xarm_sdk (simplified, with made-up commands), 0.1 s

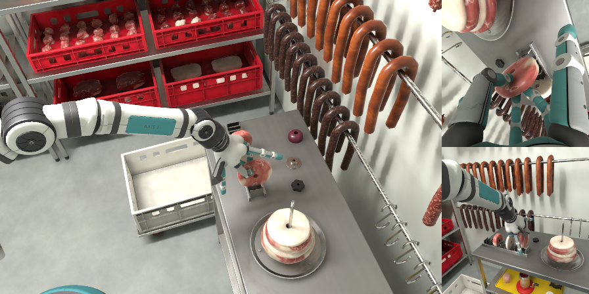R 840 -258 147, 44 -24 -86, 42 91 -4, 21, tips 0 -19 145, 101 -33 139, 10 16 144, -10 16 145, -101 -33 139. Base. Camera 350 -848 1163, 36 53 -77, 78 -62 -6
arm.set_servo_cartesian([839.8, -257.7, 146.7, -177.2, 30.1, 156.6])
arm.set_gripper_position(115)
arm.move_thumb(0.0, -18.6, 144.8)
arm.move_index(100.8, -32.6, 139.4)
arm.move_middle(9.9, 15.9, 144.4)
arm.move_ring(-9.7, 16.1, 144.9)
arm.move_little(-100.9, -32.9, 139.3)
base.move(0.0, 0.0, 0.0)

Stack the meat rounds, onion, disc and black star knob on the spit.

arm.set_servo_cartesian([836.4, -266.2, 177.8, -167.4, 29.2, 162.4])
arm.set_gripper_position(36)
arm.move_thumb(0.0, 3.3, 130.8)
arm.move_index(100.0, -32.2, 140.2)
arm.move_middle(1.2, -0.2, 134.5)
arm.move_ring(-0.8, -0.9, 134.6)
arm.move_little(-98.8, -32.2, 140.1)
